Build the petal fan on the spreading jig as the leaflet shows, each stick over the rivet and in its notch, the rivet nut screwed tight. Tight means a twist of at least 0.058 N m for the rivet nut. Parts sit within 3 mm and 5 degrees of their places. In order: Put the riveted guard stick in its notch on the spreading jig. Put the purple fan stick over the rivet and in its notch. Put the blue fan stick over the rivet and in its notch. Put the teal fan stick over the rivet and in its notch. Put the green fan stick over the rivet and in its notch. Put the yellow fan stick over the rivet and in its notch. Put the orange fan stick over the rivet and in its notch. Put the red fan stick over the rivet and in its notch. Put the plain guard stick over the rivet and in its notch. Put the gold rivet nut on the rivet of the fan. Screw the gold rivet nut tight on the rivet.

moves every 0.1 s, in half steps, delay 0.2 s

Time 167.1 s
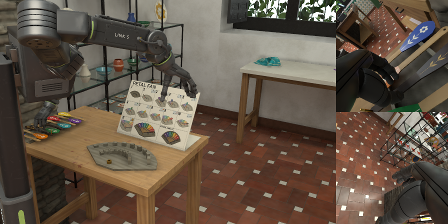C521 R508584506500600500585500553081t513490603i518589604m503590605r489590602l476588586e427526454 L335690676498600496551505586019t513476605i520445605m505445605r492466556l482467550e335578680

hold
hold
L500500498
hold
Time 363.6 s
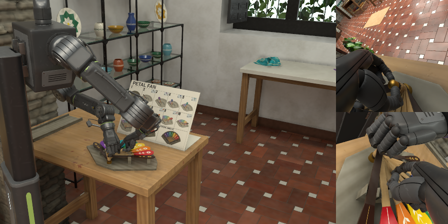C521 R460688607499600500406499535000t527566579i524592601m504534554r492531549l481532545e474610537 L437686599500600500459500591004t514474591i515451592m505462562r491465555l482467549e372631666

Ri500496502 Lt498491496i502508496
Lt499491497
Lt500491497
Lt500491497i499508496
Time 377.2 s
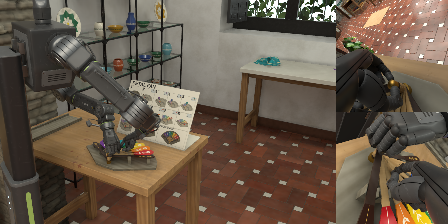C521 R460688607499600500406499535000t527566579i524592602m504534554r492531549l481532545e474610537 L437686599500600500459500591005t514474591i515451592m505462562r491465555l482467549e372631666

Lt498491496i502508496
Ri500496501 Lt499491497
Lt500491497i501508497
Li499508497
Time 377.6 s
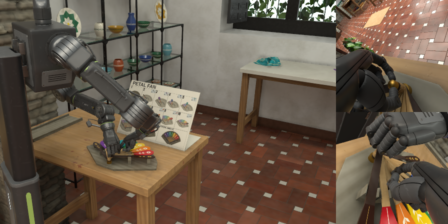C521 R460688607499600500406499535000t527566579i524592602m504534554r492531549l481532545e474610538 L437687599500600500459500591003t511473591i519452592m505462562r491465555l482467549e372631666

Ri500496502 Lt497500500i502500500
Lt496502500i504497500
Li503496500
Lt501503500i499496500
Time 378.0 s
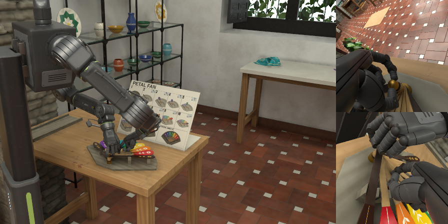C521 R460688607499600500406499535000t527566579i524592602m504534554r492531549l481532545e474610538 L437687599500600500459500591003t508473592i522453592m505462562r491465555l482467549e372631666

Lt506503500i495496500
Lt509503500i492497500
Lt508501499i493499499
Ri499496501 Lt504498499i496503499
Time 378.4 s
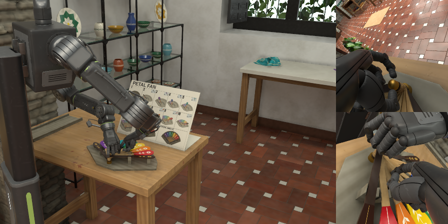C521 R460688607499600500406499535000t527566579i524592602m504534554r492531549l481532545e474610537 L437687599500600500459500591008t510476591i520448592m505462562r491465555l482467549e372631666

Lt502494498i500507498
Lt500491498i501510498
Lt499492498i502509498
Li501508497
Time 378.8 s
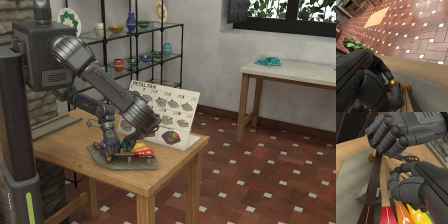C521 R460688607499600500406499535000t527566579i524592602m504534554r492531549l481532545e474610537 L437687599500600500459500591005t516474590i516451591m505462562r491465555l482467549e372631666

Lt498492497
Li501508496
Lt498491496
Li503508496
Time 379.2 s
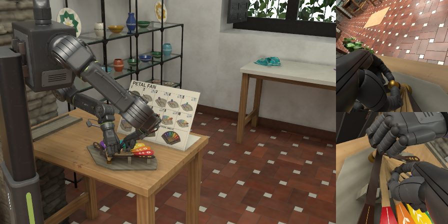C521 R460688607499600500406499535000t527566579i524592602m504534554r492531549l481532545e474610537 L437686599500600500459500591004t514474591i515451592m505462562r491465555l482467549e372631666

hold
Ri500496502 Lt499491497i501508496
Lt500491497i499508496
Lt498499500i502501500
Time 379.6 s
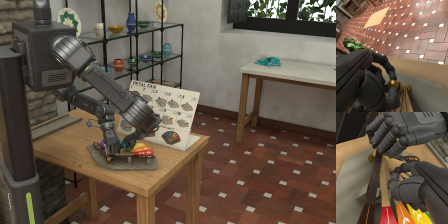C521 R460688607499600500406499535000t527566579i524592602m504534554r492531549l481532545e474610538 L437687599500600500459500591003t511473591i520453592m505462562r491465555l482467549e372631666

Lt497502500i503498500
Ri500497501 Lt497503500i503496500
Lt499502500i500496500
Lt504502500i496496500
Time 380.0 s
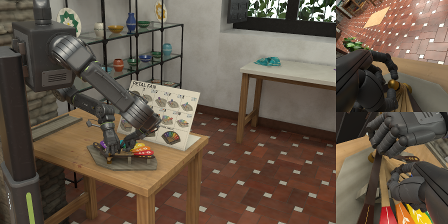C521 R460688607499600500406499535000t527566579i524592602m504534554r492531549l481532545e474610538 L437687599500600500459500591004t507473591i523452592m505462562r491465555l482467549e372631666

Lt508502500i493497500
Lt509502500i492498500
Ri499497501 Lt506500500i495501500
Lt503496499i499505499
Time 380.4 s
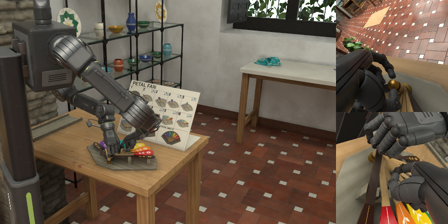C521 R460688607499600500406499535000t527566579i524592602m504534554r492531549l481532545e474610537 L437687599500600500459500591009t512476591i518447592m505462562r491465555l482467549e372631666

Lt501492498i501509498
Lt500491497i501510497
Lt498493497i501508497
Lt498492497
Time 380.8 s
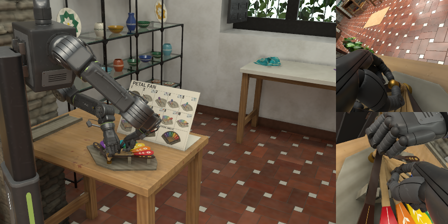C521 R460688607499600500406499535000t527566579i524592602m504534554r492531549l481532545e474610537 L437687599500600500459500591005t516474591i516451592m505462562r491465555l482467549e372631666

Lt498492497i502508496
hold
Lt498491496i502508496
Li502508496
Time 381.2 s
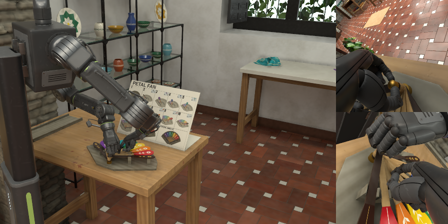C521 R460688607499600500406499535000t527566579i524592602m504534554r492531549l481532545e474610537 L437687599500600500459500591004t514474592i516452592m505462562r491465555l482467549e372631666

Lt499491496
Lt499490497
Ri500496501 Li499508497
Lt497501500i503499500
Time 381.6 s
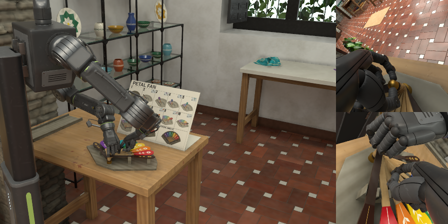C521 R460688607499600500406499535000t527566579i524592602m504534554r492531549l481532545e474610537 L437687599500600500459500591003t510473591i520453592m505462562r491465555l482467549e372631666

Lt497503499i504497500
Li502496500
Lt502503500i498496500
Lt507503500i494496500
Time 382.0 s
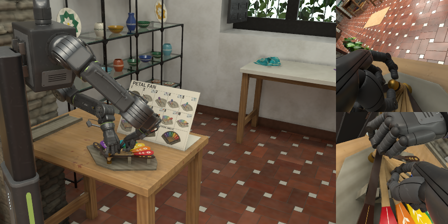C521 R460688607499600500406499535000t527566579i524592602m504534554r492531549l481532545e474610538 L437687599500600500459500591004t506474591i524452592m505462562r491465555l482467549e372631666

Lt509502500i492497500
Lt507500500i493499500
L498500500t504497499i497503499
Lt501493498i500508498
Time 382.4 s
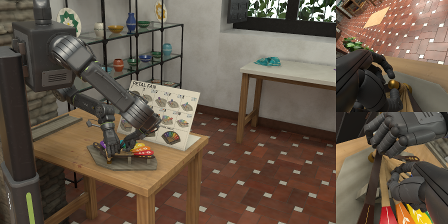C521 R460688607499600500406499535000t527566579i524592602m504534554r492531549l481532545e474610537 L437687599500600500459500591010t514477591i517447592m505462562r491465555l482467549e372631666

Lt500491498i501510497
Lt498492498i501509497
hold
Li502508496
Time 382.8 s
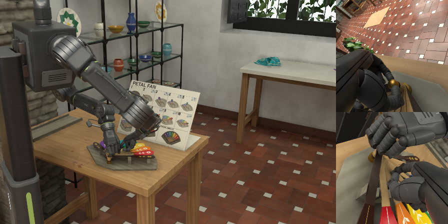C521 R460688607499600500406499535000t527566579i524592602m504534554r492531549l481532545e474610537 L437687599500600500459500591004t516474591i515451591m505462562r491465555l482467549e372631666

Lt498492497
hold
Lt498491496i502508496
hold
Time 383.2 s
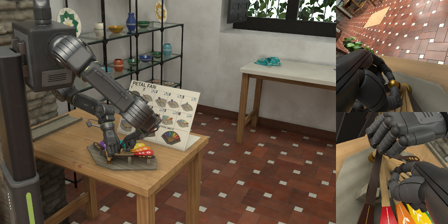C521 R460688607499600500406499535000t527566579i524592602m504534554r492531549l481532545e474610537 L437687599500600500459500591004t513473591i516451592m505462562r491465555l482467549e372631666

Lt499491497
Lt500491497i499508497
Lt497500500i502501500
Lt496502500i504498500
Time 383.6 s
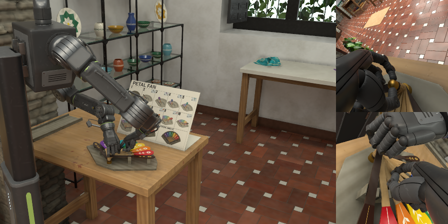C521 R460688607499600500406499535000t527566579i524592602m504534554r492531549l481532545e474610537 L437687599500600500459500591003t510473591i520452592m505462562r491465555l482467549e372631666

Li504497500
Ri499496502 Lt500502500i501496500
Lt505503500i496496500
Lt508503500i492497500
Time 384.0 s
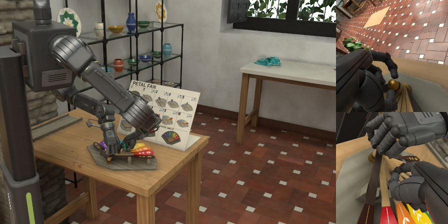C521 R460688607499600500406499535000t527566579i524592602m504534554r492531549l481532545e474610537 L437687599500600500459500591005t506474591i524450592m505462562r491465555l482467549e372631666

Lt508502500i492498500
Lt506499499i496502499
Ri500497501 Lt502495498i499506498
Lt501491497i501510497
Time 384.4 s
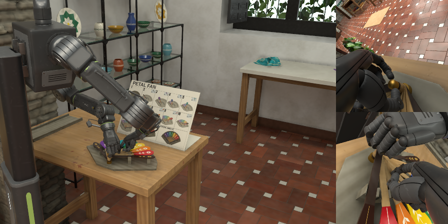C521 R460688607499600500406499535000t527566579i524592602m504534554r492531549l481532545e474610537 L437687599500600500459500591010t514477591i516447592m505462562r491465555l482467549e372631666

Lt498491498i501509497
hold
hold
Li502508497
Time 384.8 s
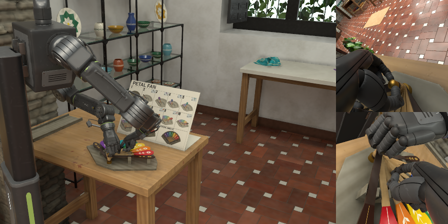C521 R460688607499600500406499535000t527566579i524592602m504534554r492531549l481532545e474610537 L437687599500600500459500591005t515474591i515451591m505462562r491465555l482467549e372631666

Lt499492497
hold
Lt499492496i501508496
Li501508496
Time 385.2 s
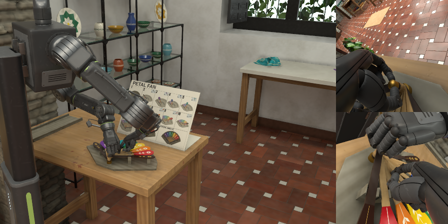C521 R460688607499600500406499535000t527566579i524592602m504534554r492531549l481532545e474610537 L437687599500600500459500591004t513474592i517452592m505462562r491465555l482467549e372631666

Ri500496501
Lt499500500i502501500
Lt498502500i502498500
Lt498503500i502496500
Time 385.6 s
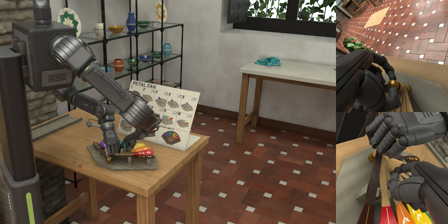C521 R460688607499600500406499535000t527566579i524592602m504534554r492531549l481532545e474610537 L437687599500600500459500591003t511473591i519452592m505462562r491465555l482467549e372631666

hold
Ri499496501 Lt502502500i498497500
Lt505501500i495498500
Lt506501500i494498500
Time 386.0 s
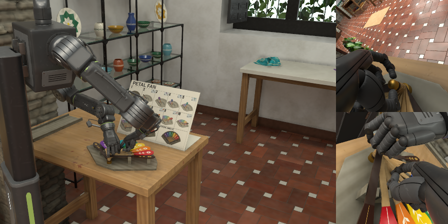C521 R460688607499600500406499535000t527566579i524592602m504534554r492531549l481532545e474610537 L437687599500600500459500591008t509476591i521449592m505462562r491465555l482467549e372631666

Lt505499499i497501499
Ri499495502 Lt502496499i499505499
Lt501492498i501509498
Lt500491497i501510497
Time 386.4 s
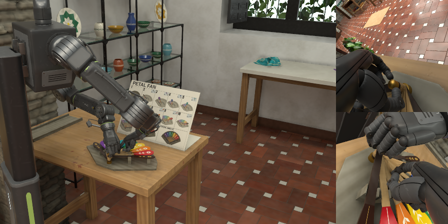C521 R460688607499600500406499535000t527566579i524592601m504534554r492531549l481532545e474610537 L437687599500600500459500591009t516476591i515448591m505462562r491465555l482467549e372631666

Lt498492498
hold
Ri500496502
hold
Li502508496
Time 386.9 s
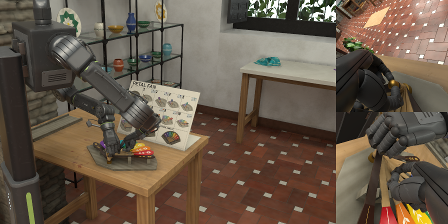C521 R460688607499600500406499535000t527566579i524592602m504534554r492531549l481532545e474610537 L437687599500600500459500591004t514474592i515451592m505462562r491465555l482467549e372631666

hold
Lt500493496
hold
Ri499497501
Lt501495497i500505497
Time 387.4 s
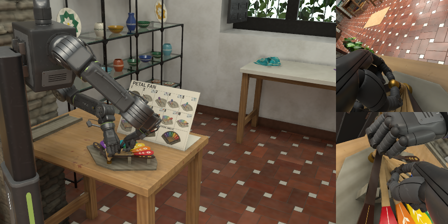C521 R460688607499600500406499535000t527566579i524592602m504534554r492531549l481532545e474610537 L437687599500600500459500591004t514474592i516451592m505462562r491465555l482467549e372631666

Lt500499499i500500499
Lt500503500i501496500
Ri500496501 Li501496500
Li500497500
Lt501501500
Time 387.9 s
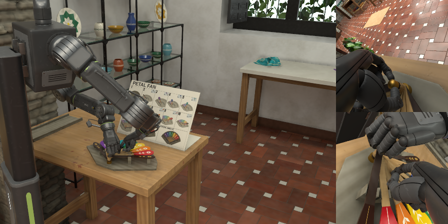C521 R460688607499600500406499535000t527566579i524592602m504534554r492531549l481532545e474610537 L437687599500600500459500591008t514476591i517449592m505462562r491465555l482467549e372631666

Li499499500
Lt499500500
Lt499500500i499499500
Lt500500499i498498500m500501501r500501500l500500501
hold
Lt501495500i500505500r500501500
Li501505500
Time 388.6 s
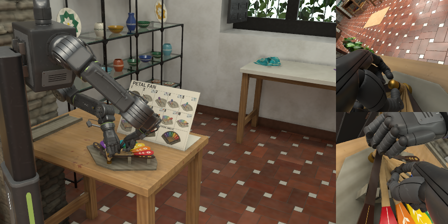C521 R460688607499600500406499535000t527566579i524592602m504534554r492531549l481532545e474610537 L437687599500600500459500591010t514477591i515446592m505462562r491465555l482467549e372631666

Li501505500
Lt500502500i500505500
Lt500501499i500501499
Lt501497498i501503498m500500498r500500499l501500499
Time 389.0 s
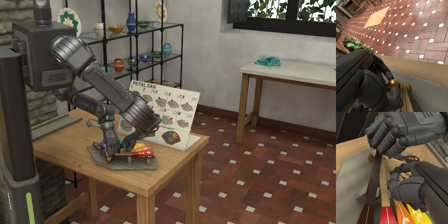C521 R460688607499600500406499535000t527566579i524592602m504534554r492531549l481532545e474610537 L437687599500600500459500591005t514474591i515450592m505463563r492466555l482467550e372631666

Lm500500497r500500497l501500498
Ri499496502 Lt500498499i500501499
Lt500498499i500502499m500500497l500500498
Lr500500498l500500498
Lm500500498
Ri499497501
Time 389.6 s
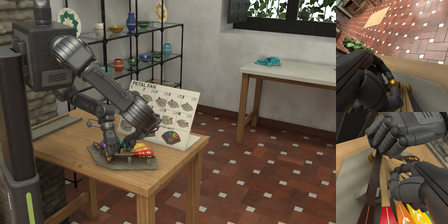C521 R460688607499600500406499535000t527566579i524592602m504534554r492531549l481532545e474610537 L437687599500600500459500591005t515474590i515450591m505463559r492466553l482467547e372631666

hold
hold
hold
Ri500497501
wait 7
Lt501495498i501504498m500500501r500500501l500500501
Ri499497500 Lt500501500i500497500m500500502r500500502
Lt500503500i500495500m500500503l500500502
Lr500500502
Ri499495501 Lt501501500i499498500m500500502r500500502l500500502
Lr500500502
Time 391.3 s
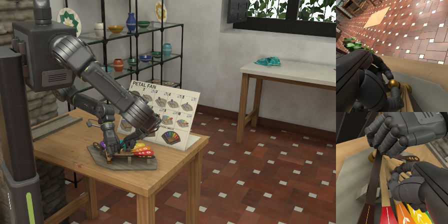C521 R460688607499600500406499535000t527566579i524593601m504534554r492531549l481532545e474610537 L437687599500600500459500591008t515476590i516447591m505463560r492466553l482467548e372631666

Ri500496501 Lm500500502
Ri500495502 Lt500498499i500503499r500500501l501500501
Lt500494498i501507498r500500501
Lt501491498i502510498m500499501
Lt499492498i502509498r500500501l500500501
Ri499495502
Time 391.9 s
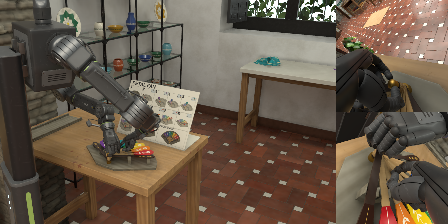C521 R460688607499600500406499535000t527566579i524592601m504534554r492531549l481532545e474610538 L437687599500600500459500591006t515475589i515449590m505463562r492466556l482467550e372631666

Lt498493497
Ri499495503 Li501507496
Lt498492497
Ri499496502 Li501508496
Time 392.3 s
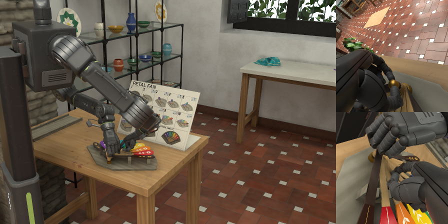C521 R460688607499600500406499535000t527566579i524592601m504534554r492531549l481532545e474610537 L437687599500600500459500591004t514474590i517451592m505462563r492466557l482467551e372631666

Ri500497501 Lt498491497i501508496
hold
Lt500491497r500500501
Lt498499500i503501500m500500501
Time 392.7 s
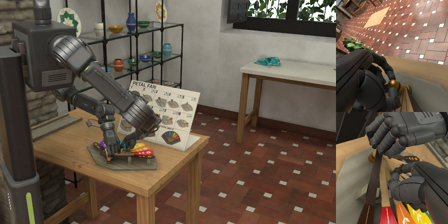C521 R460688607499600500406499535000t527566579i524592602m504534554r492531549l481532545e474610537 L437687599500600500459500591004t511473590i519451591m505462563r492466557l482467551e372631666

Lt497501500i505498500
Lt497502500i505497500
Lt499502500i501496500
Lt504503500i496496500
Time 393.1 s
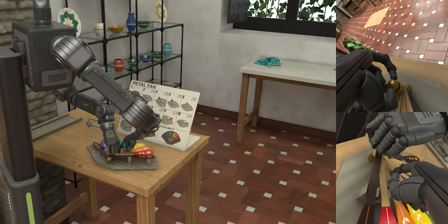C521 R460688607499600500406499535000t527566579i524592602m504534554r492531549l481532545e474610538 L437687599500600500459500591003t507473590i522452591m505462564r492466557l482467551e372631666

Ri499497501 Lt508503500i492496500
Lt509502500i492498500
Lt506500500i495501500
Lt503496499i499506499
